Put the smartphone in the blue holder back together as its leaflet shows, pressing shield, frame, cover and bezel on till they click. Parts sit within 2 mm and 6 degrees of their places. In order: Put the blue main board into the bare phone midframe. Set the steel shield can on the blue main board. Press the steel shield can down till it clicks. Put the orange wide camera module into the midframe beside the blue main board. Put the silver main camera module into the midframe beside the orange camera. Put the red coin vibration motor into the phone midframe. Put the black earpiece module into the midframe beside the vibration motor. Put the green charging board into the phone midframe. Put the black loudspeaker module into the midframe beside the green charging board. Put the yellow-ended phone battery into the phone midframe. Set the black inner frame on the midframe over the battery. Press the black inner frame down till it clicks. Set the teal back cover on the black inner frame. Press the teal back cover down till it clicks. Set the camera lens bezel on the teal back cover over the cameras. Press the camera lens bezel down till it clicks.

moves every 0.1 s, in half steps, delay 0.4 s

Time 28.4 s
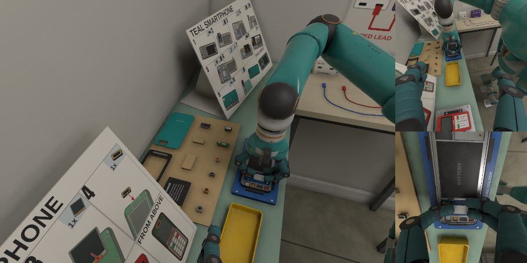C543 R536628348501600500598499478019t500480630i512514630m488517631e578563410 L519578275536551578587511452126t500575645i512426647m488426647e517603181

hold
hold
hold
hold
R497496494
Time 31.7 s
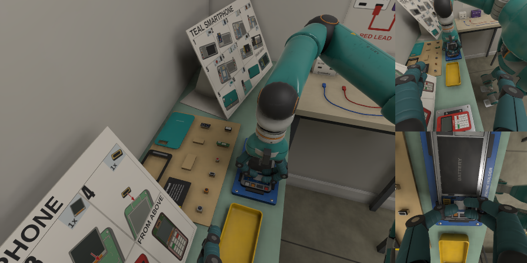C543 R536627346501600500598499478012t500485632i512514633m488514633e576563409 L519578275537551578587511452126t500575645i512426647m488426647e517603181

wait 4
R492486499
R479472494
R452472487500496500500t500503499i500498499m500498499e468488479
R426478482498492500500t500502500i500498500m500498500e450492467
R409490479500490500500t500503499i500497499m500497499
R405502478500490500500t500506497i500495498m500494498
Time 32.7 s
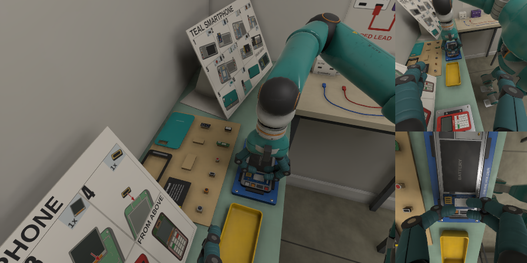C543 R535624346501600500598500478017t500483629i512516630m488516631e576562409 L519578275536551578587511452126t500575645i512426647m488426647e517603181

R409516479500490502500t500501500i500499500m500499500
R420524482500490502500t500498501i500501501m500501501
R446528488500488502500t500497502
R471526493500490502500
R490518499500494502500
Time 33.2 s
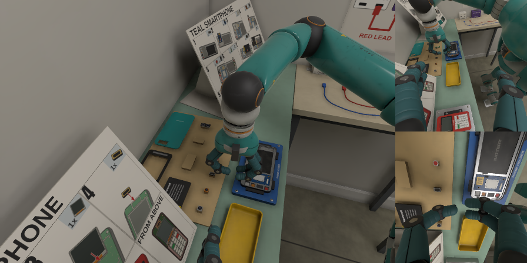C543 R515620341501600500599499485009t500486628i512513629m488513630e563562400 L519578275536551578587511452126t500575645i512426647m488426647e517603181

R498506500
hold
hold
R500500500
hold
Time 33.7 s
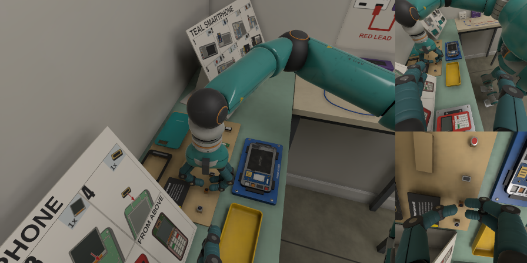C543 R503626338501600500600499494011t500485629i512514630m488514630e554566393 L519578275536551578587511452126t500575645i512426647m488426647e517603181

hold
R500506502
R498514502
R498516502
R500512500
R500508500
hold
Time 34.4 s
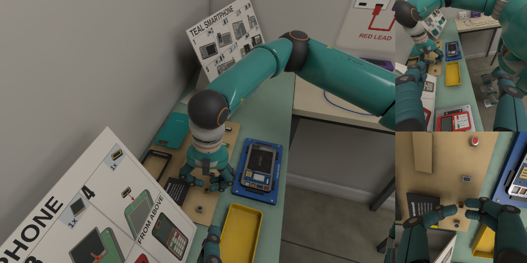C543 R503627338500600500600500494012t500485629i512514630m488514630e554566393 L519578275536551578587511452126t500575645i512426647m488426647e517603181

hold
Rt500505500i500496500m500496500
Ri500495500m500495500
Rt500505500m500495500
Rt500504500i500495500m500495500
Rt500499500i500495500m500500499
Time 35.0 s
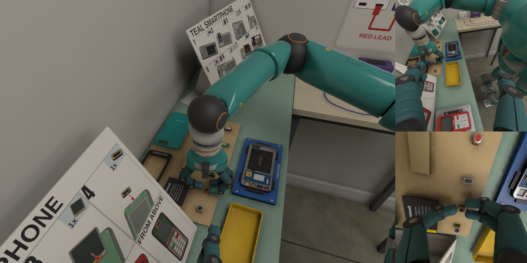C543 R503629339500600500600500494012t500485629i512514630m488514630e554568393 L519578275537551578587511452126t500575645i512426647m488426647e517603181

Ri500495500m500500499
Rt500502498i500500499m500497498
Rt500504498i500501499m500496499
hold
hold
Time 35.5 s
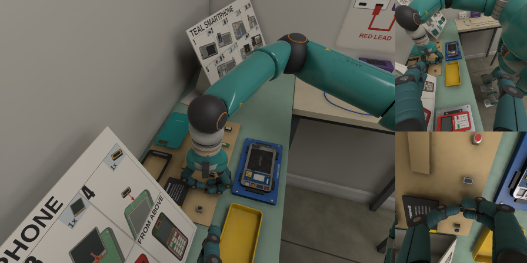C543 R503629339500600500600500494002t500489630i512507630m488510632e554568393 L519578275536551578587511452126t500575645i512426647m488426647e517603181

Rm500495498
Rt500502499
Rm500495497
hold
hold
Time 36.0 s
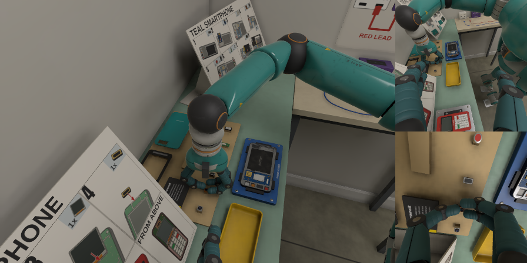C543 R503629339500600500600500494002t500490630i512506630m488511632e554568393 L519578275536551578587511452126t500575645i512426647m488426647e517603181

R500492500
R504482500
R516470502
R533464505
R563468507500502500500e537474530
